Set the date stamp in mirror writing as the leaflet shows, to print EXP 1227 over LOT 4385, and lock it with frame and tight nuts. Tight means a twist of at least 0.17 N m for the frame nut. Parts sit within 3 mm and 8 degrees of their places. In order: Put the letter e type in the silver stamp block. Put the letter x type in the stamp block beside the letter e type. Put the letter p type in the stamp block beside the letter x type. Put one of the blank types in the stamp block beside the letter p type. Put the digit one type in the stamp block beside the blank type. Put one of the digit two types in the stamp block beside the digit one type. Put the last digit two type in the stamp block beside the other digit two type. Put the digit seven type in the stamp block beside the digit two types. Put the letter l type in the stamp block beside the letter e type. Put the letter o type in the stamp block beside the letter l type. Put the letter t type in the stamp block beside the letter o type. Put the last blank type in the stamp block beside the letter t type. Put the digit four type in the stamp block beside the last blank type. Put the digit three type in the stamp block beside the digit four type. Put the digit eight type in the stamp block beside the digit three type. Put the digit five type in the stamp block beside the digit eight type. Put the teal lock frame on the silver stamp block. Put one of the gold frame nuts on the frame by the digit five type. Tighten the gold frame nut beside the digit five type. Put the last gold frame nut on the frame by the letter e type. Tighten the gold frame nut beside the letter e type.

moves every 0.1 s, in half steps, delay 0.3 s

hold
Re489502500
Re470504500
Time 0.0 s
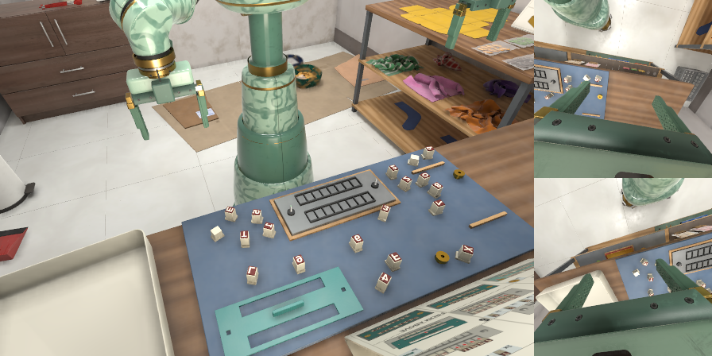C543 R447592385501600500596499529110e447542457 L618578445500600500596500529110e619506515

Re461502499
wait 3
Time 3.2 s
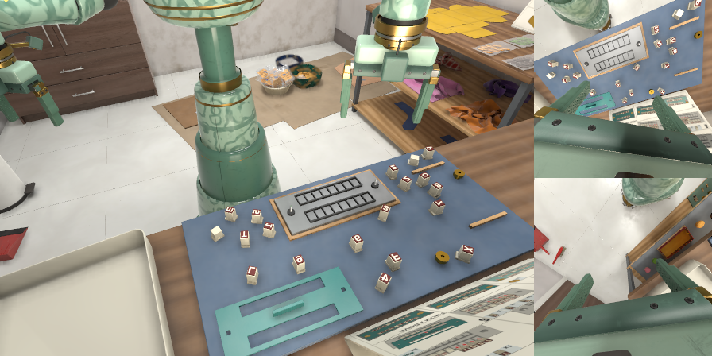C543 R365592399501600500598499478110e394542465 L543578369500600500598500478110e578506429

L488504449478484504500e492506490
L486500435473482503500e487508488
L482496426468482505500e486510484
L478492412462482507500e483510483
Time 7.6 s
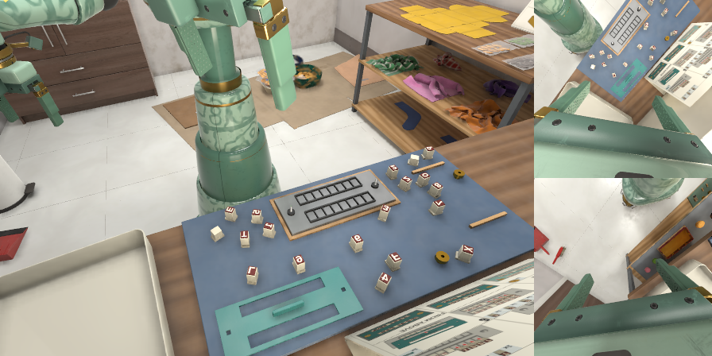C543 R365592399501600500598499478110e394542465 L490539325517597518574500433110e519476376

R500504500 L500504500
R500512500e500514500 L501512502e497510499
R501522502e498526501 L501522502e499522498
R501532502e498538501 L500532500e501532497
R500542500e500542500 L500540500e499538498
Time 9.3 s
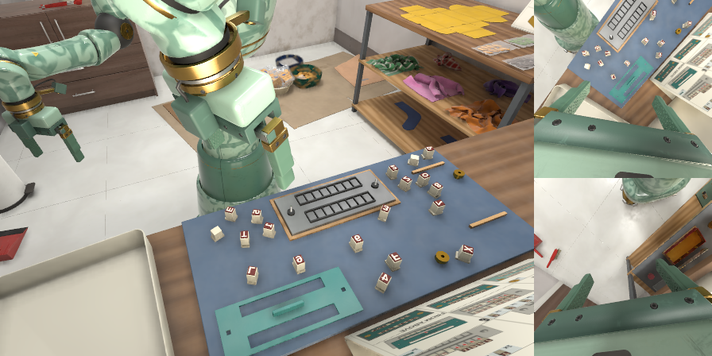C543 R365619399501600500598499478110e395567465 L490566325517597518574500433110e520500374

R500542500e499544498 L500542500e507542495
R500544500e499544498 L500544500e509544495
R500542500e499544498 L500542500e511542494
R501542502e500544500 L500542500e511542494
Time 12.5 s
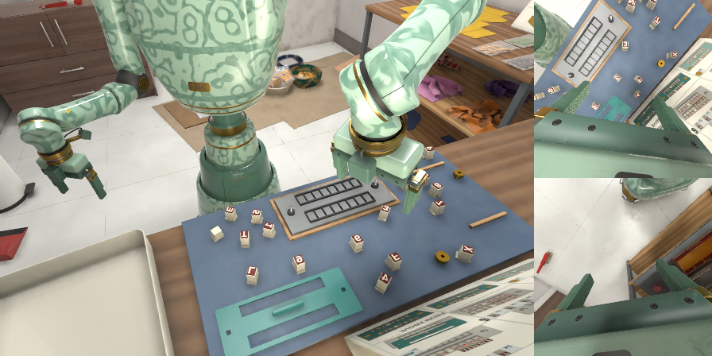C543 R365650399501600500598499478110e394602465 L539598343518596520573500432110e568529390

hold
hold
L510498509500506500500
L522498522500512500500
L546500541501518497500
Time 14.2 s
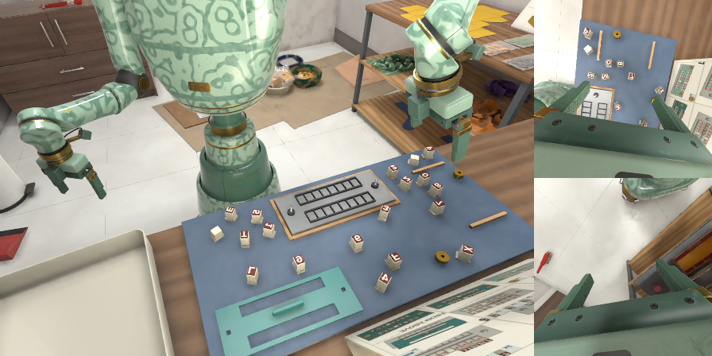C543 R365650400501600500598499478110e394602465 L577598377531595509528500404110e591525433

hold
L485504499502508499489
L465512496502520499477
L432522492506540498500
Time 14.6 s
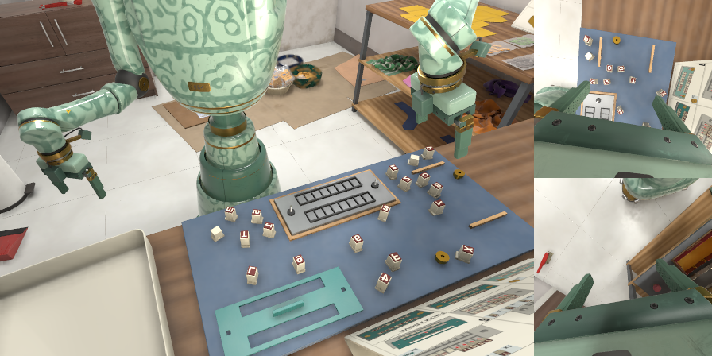C543 R365651399501600500598499478110e394602465 L578598378531595509525501403110e591525435

L404530491508556499489
L386536489511564500500
L382538489511566502488
L380538489511568502500e461516406
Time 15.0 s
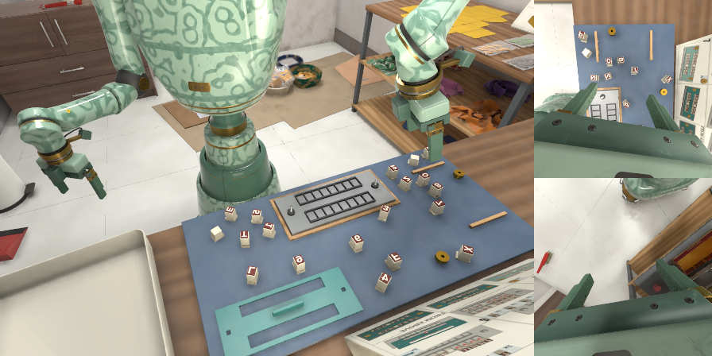C543 R365650400501600500598499478110e394602465 L568601377534594505504503400076e591526430

L380538491512568504489
L380536489513568506500
L377540492513568508489
L378538492513566508500
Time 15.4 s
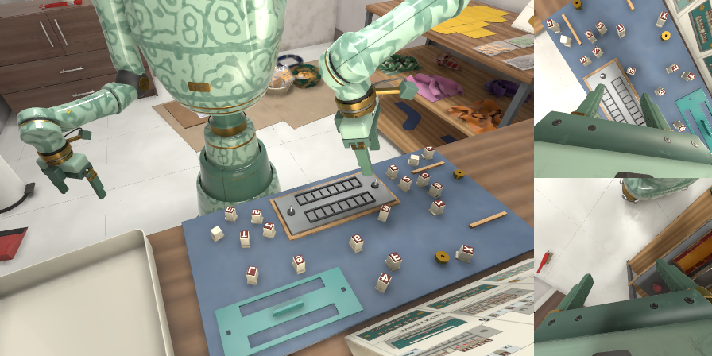C543 R365651399501600500598500478110e394602465 L544609374533594496457511411053e584530412

L377538492514566510492
L378538492515566512500
L379538494515566514500e419524444
L375538493515568514500
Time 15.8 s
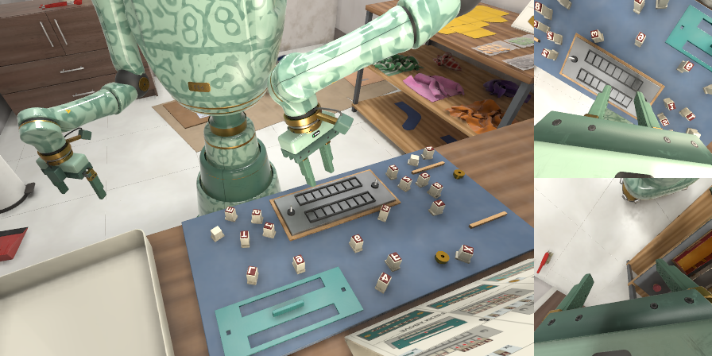C543 R365651399501600500598500478110e394602465 L518618372525596491419516444034e570535393

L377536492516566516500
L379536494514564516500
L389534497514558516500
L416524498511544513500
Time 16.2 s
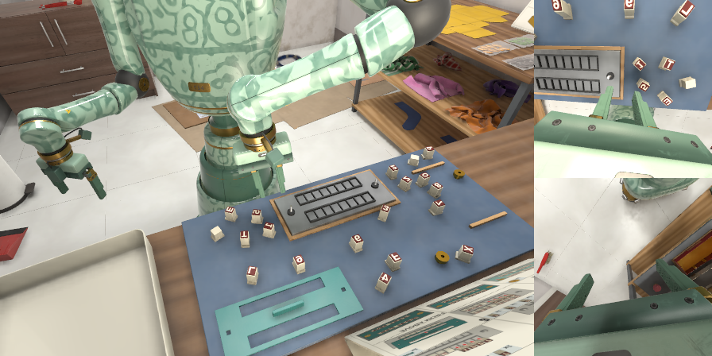C543 R365651399501600500598499478110e394602465 L492626371512599493401512491034e552541380

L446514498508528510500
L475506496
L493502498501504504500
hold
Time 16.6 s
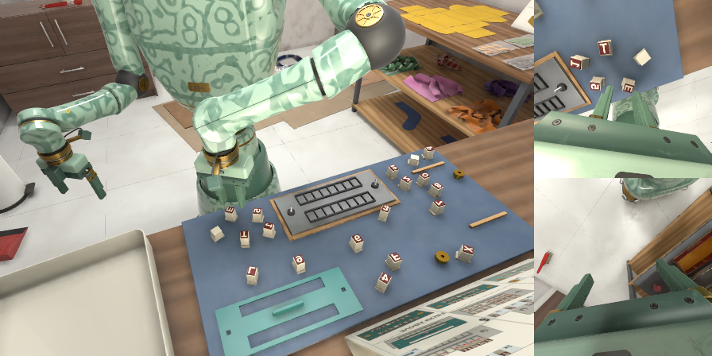C543 R365651399501600500598499478110e394602465 L471633370502600500404501529034e536547374

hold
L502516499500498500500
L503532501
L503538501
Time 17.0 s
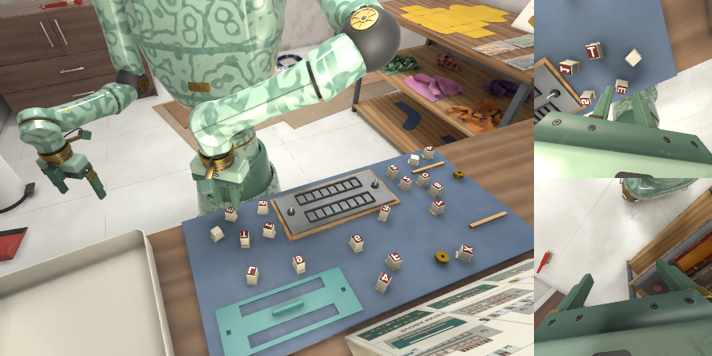C543 R365651399501600500598499478110e394602465 L469633369499600501405499532034e534548374

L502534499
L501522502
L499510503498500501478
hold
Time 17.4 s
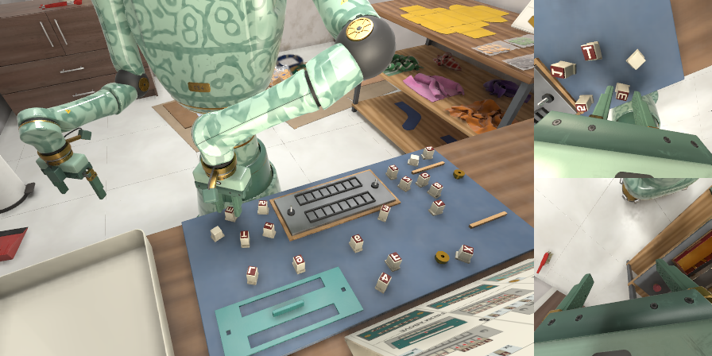C543 R365651399501600500598499478110e394602465 L470640369500600502405499531034e533551375

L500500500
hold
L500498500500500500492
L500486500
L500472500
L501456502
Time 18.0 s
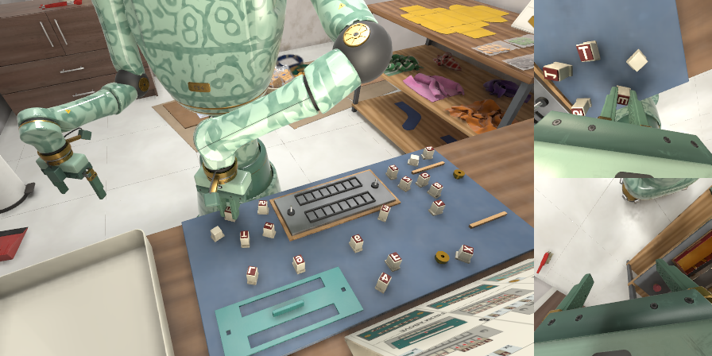C543 R365651399501600500598499478110e394602465 L470642370499600501405499531019e533553375

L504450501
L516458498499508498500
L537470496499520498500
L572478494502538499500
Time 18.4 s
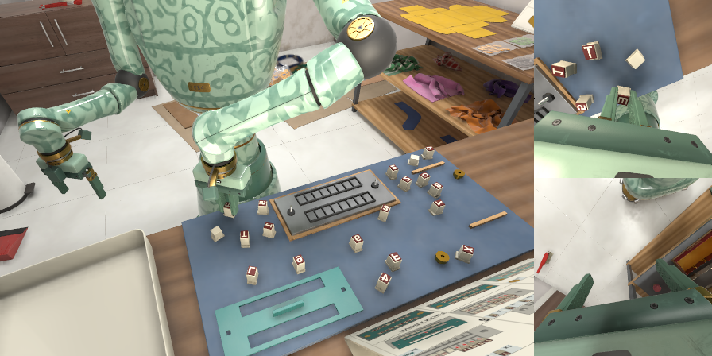C543 R365651399501600500598499478110e394602465 L470637370499600501405499531019e534550375

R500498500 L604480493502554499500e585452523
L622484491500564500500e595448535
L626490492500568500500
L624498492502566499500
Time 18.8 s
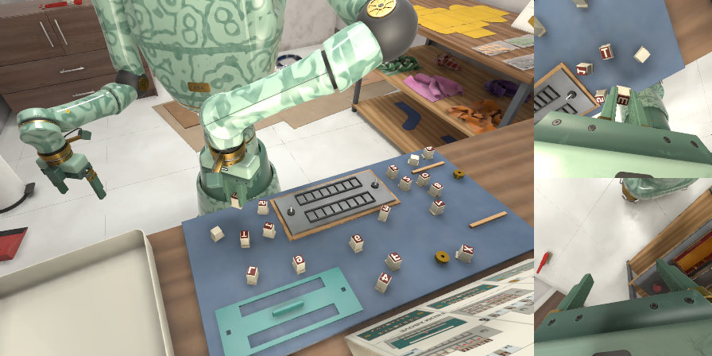C543 R365651399501600500598499478110e394602465 L478629369500600501411500545019e542543375

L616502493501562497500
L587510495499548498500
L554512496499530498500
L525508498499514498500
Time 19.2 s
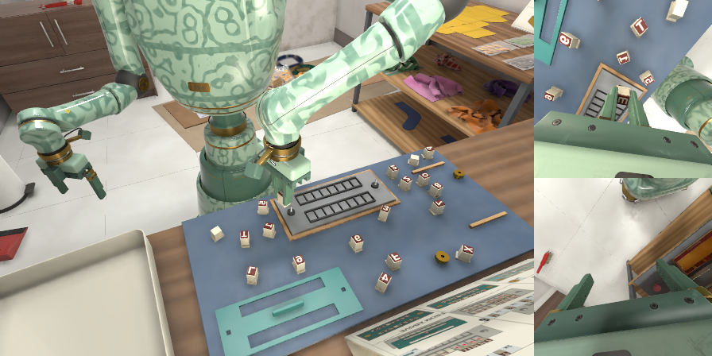C543 R365650399501600500598499478110e394602465 L504627367499600501442499581019e562534385

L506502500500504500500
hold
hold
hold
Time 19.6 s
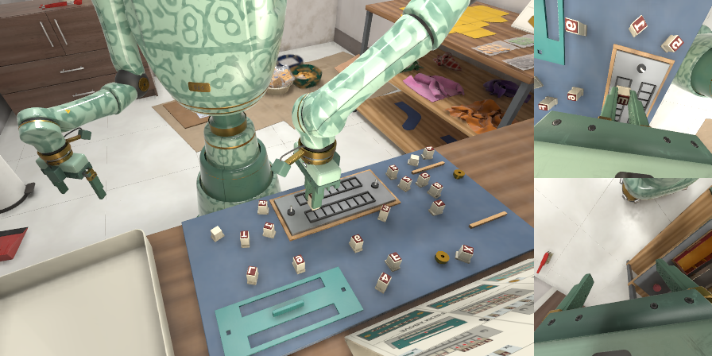C543 R365650399501600500598499478110e394602465 L517629367500600501463499593019e569532391

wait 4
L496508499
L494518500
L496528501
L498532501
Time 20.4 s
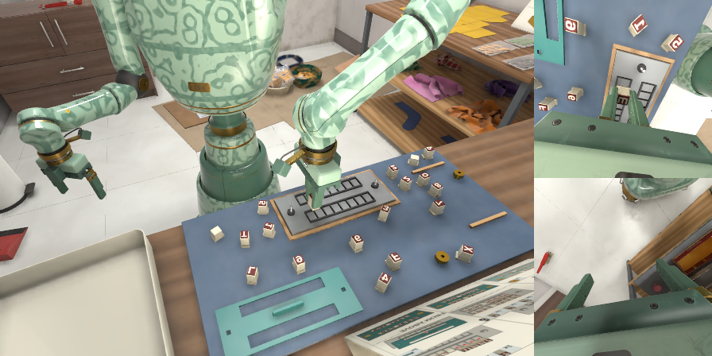C543 R365650399501600500598499478110e394602465 L517629367499600501463499593019e569532391

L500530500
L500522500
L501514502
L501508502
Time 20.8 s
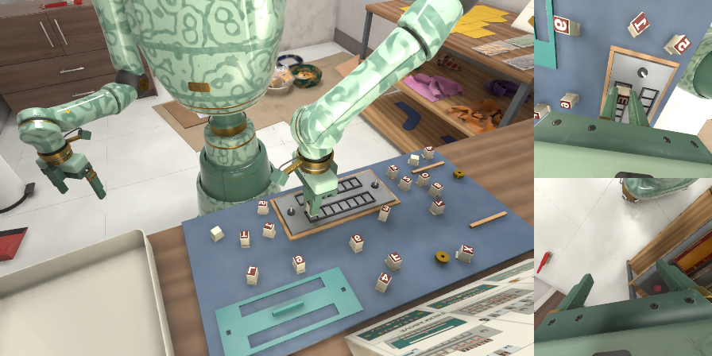C543 R365650399501600500598499478110e394602465 L516636367499600501463499593019e567535389

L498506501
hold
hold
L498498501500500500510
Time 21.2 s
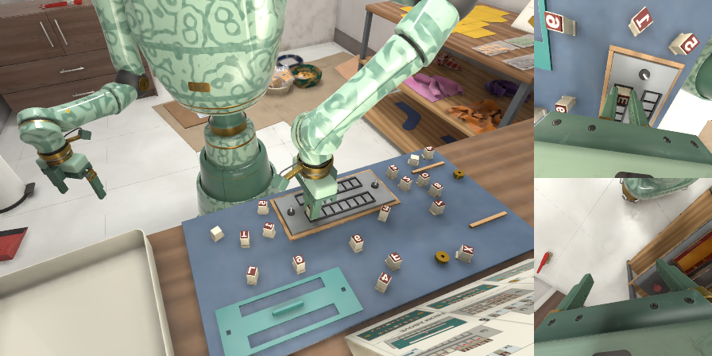C543 R365650399501600500598499478110e394602465 L516639367499600501463499593019e566537389

hold
L500500500
hold
L501498502
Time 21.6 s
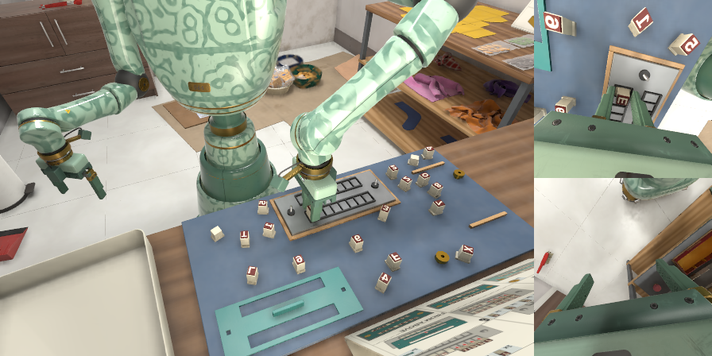C543 R365650399501600500598499478110e394602465 L516639367500600501464499593029e566537389

L501488502
L500476500
L500466500
L504464499e510474505
L515472495500496500500
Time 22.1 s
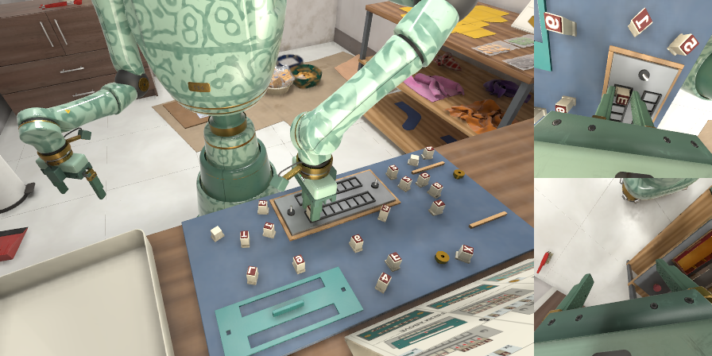C543 R365650399501600500598499478110e394602465 L516638367500600501464499593029e566536389

L530482488500492500503
L560490479500484500500e537500538
L586492468500476500500e542502547
L601494462500470500500
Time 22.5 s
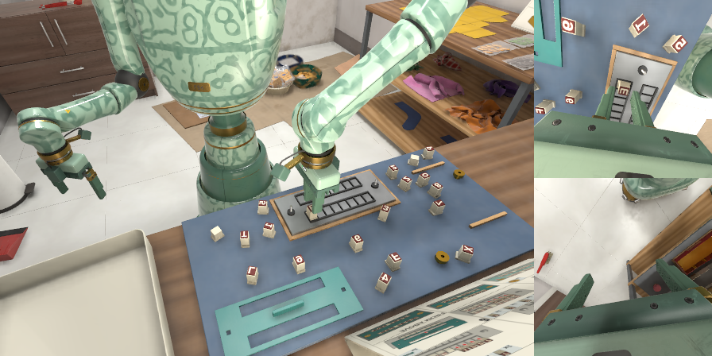C543 R365650399501600500598499478110e394602465 L517631366499600501463499593029e568532390

L606496458500470500500
L606498458500470500500
L606500458500470500500
L605502461500470500500
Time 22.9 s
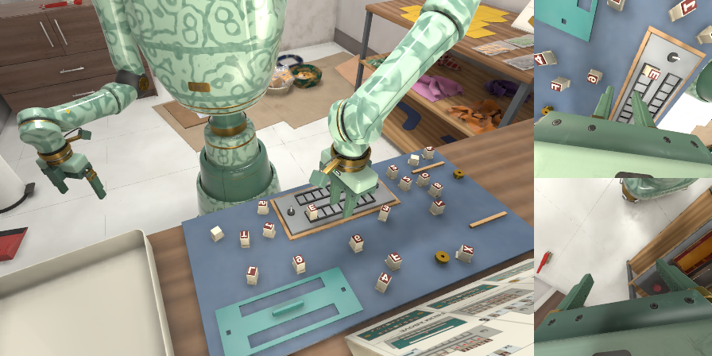C543 R365650399501600500598499478110e394602465 L533629360499600501448499585032e576532399

L605504461499470498500
L604504459499470498500
L604506459499470498500
L602510460499470498500
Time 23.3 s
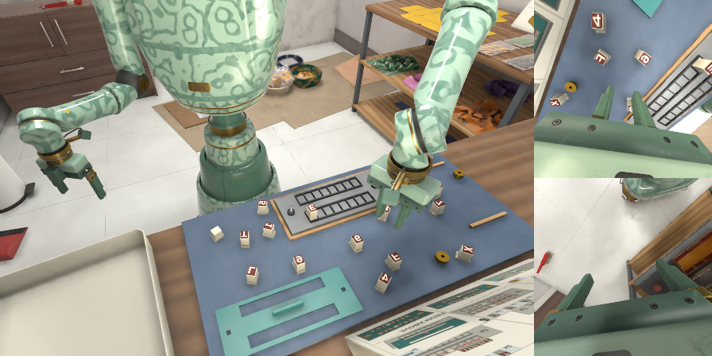C543 R365650399501600500598499478110e394602465 L556630351498600501430498572032e580532404

L595512462500472500500
L571512473500480500500
L541510484499488498500
L519506493
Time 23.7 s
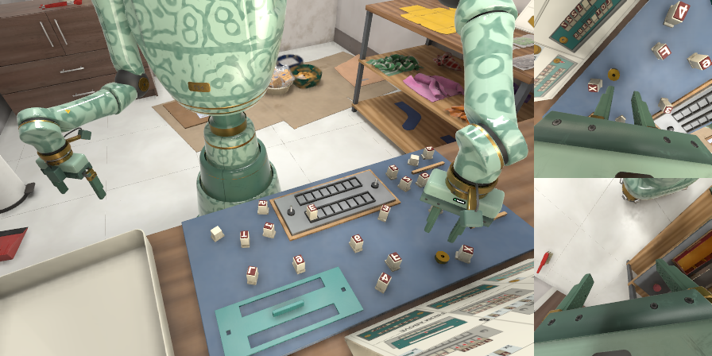C543 R365650399501600500598499478110e394602465 L578631343499600501416499555032e577535401

L506502498497498499500
hold
hold
L500514500
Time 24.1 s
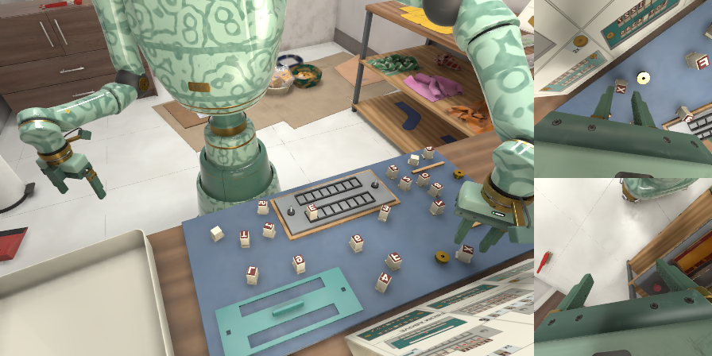C543 R365650399501600500598499478110e394602465 L589633339498600501411498545032e573540397

L502530499
L500536500
L500532500500502500500
L498522501
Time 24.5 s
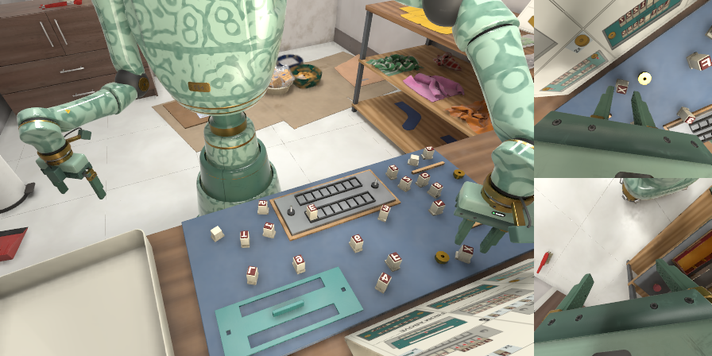C543 R365650399501600500598499478110e394602465 L590634339499600500411499545032e573540397

L498512501
L500506500
L502502499500500500480
L500500500
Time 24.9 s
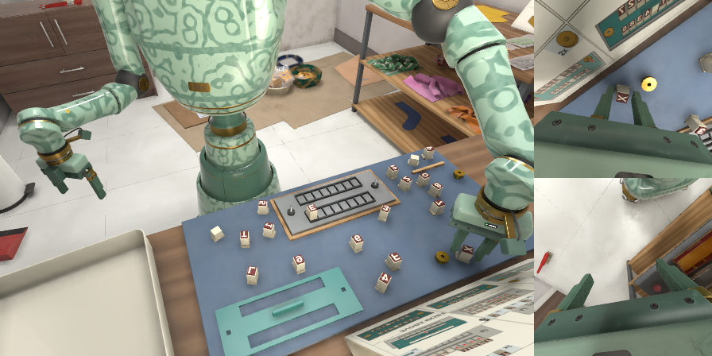C543 R365650399501600500598499478110e394602465 L590641339499600500411499546032e569546394

hold
hold
L500496500
L500486500500500500492
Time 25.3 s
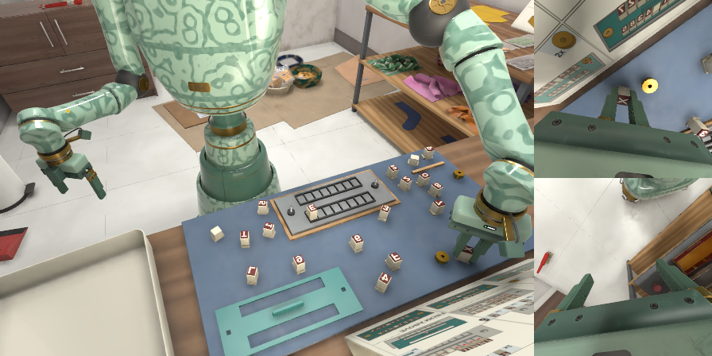C543 R365650399501600500598499478110e394602465 L590642338499600500411499546019e568547394

L501472502
L503456501
L499448503e524454515
L484458508500504500500
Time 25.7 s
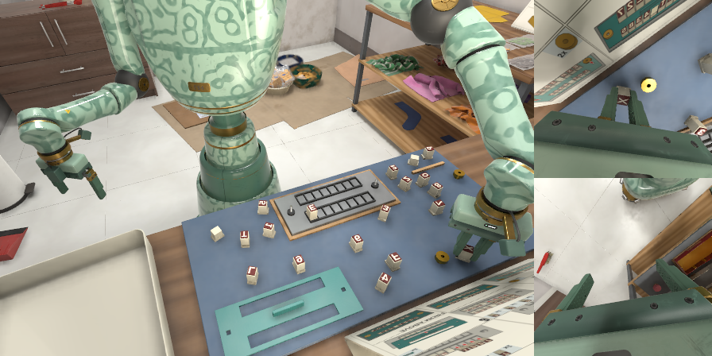C543 R365650399501600500598499478110e394602465 L590640338499600500411499546019e569546394

L465474514500510500500
L436482529500520500500
L406482541500530500500
L388484550500534500500
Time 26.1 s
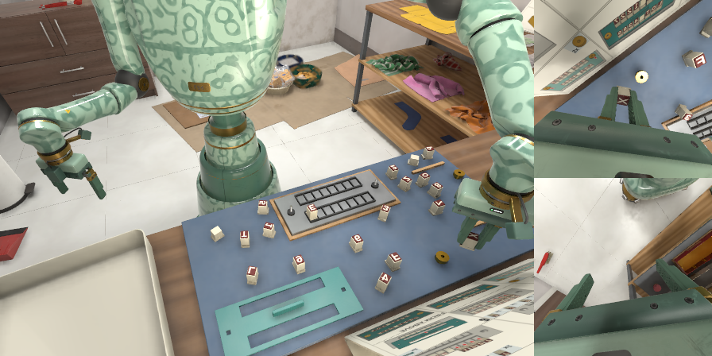C543 R365650399501600500598499478110e394602465 L587631340499600500412499548019e574537398

L384486551503536501500
L383492554503536501500
L383496554503536501500
L383496554501536502500
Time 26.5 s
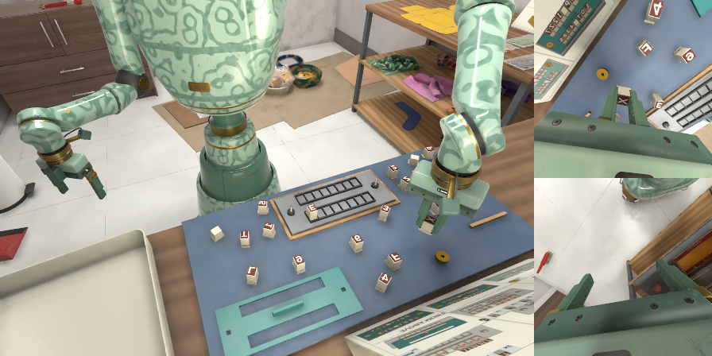C543 R365650399501600500598499478110e394602465 L567628348500600499424500565019e580531405

L381498553500536500500e482500472
L383502552500536500500e473500461
L394506548501532502500
L420510537503524501500
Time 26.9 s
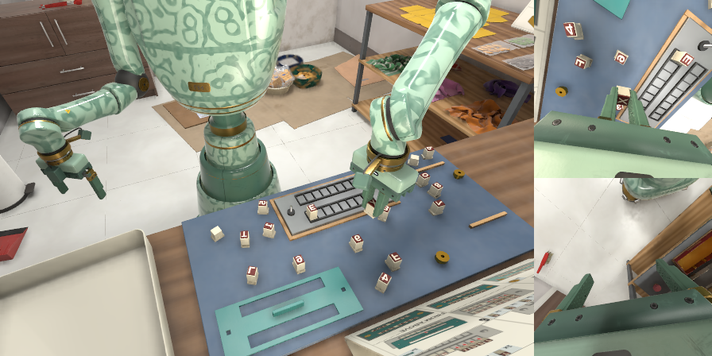C543 R365650399501600500598499478110e394602465 L542627359499600500444500583019e580531405

L449512524503516501500
L476508511
hold
hold
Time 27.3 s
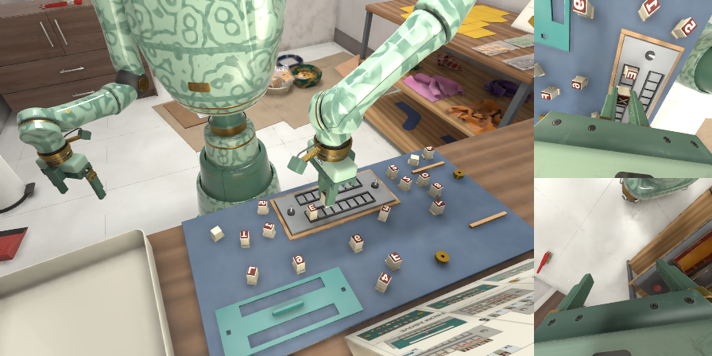C543 R365650399501600500598499478110e394602465 L522629368500600501463499593019e574532397

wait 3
L503498501
hold
hold
L500500500
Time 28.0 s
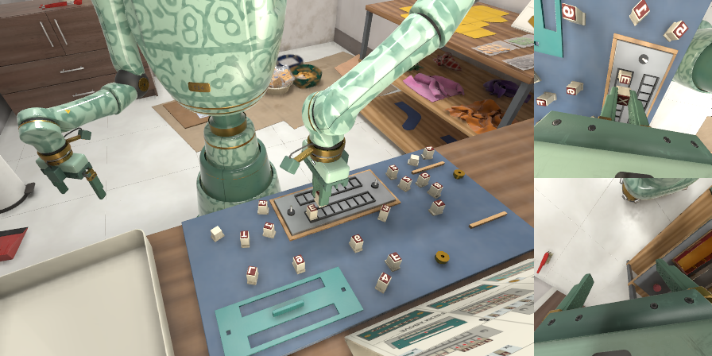C543 R365650399501600500598499478110e394602465 L521629368499600501465498594019e573533395

hold
L500502500
L500508500
L498518501
L498528501
L498532501498500501500
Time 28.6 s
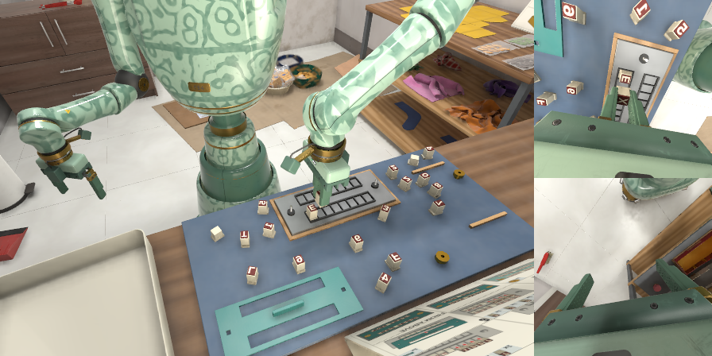C543 R365650399501600500598499478110e394602465 L521630368499600501465498593019e573533395

L501528502
L500520500
L500514500
L500510500
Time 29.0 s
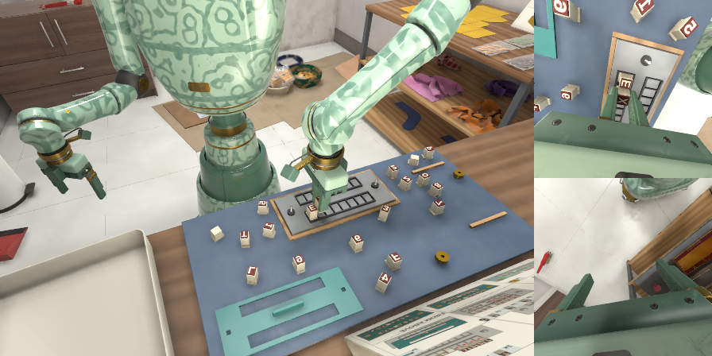C543 R365650399501600500598499478110e394602465 L521635368499600501464499593019e571535394

hold
L498502501
hold
hold
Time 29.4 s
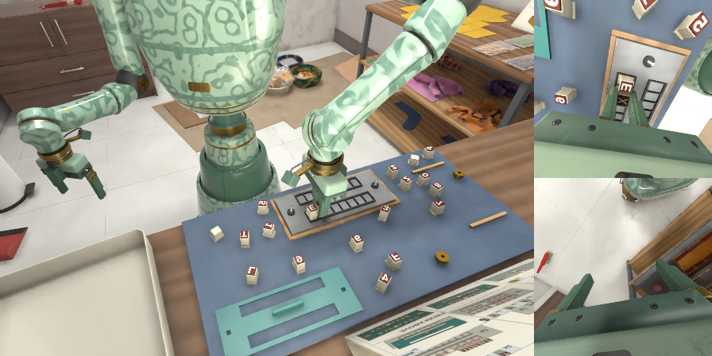C543 R365650399501600500598499478110e394602465 L521638368499600501464499593019e570537393

L498500501500500500510
hold
hold
L500498500
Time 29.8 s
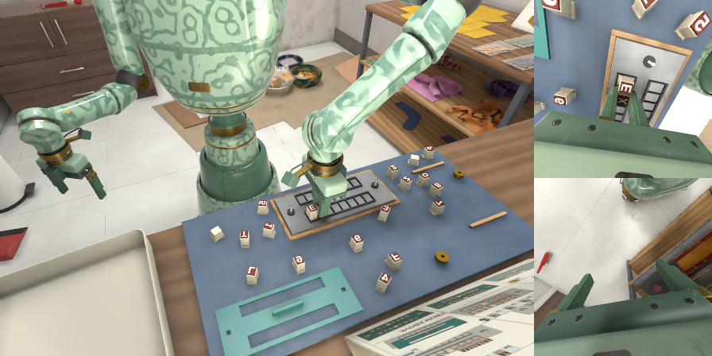C543 R365650399501600500598499478110e394602465 L521639368499600501464499593019e570537393

L502492499
L502482499
L501472502
L499464503
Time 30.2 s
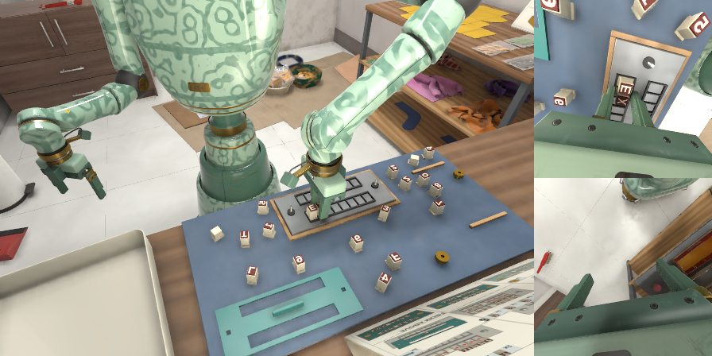C543 R365650399501600500598499478110e394602465 L521639368499600501464499593029e570537393

L508466504500496500500
L519476512500490500500
L543486525500480500503
L570492543500468500500
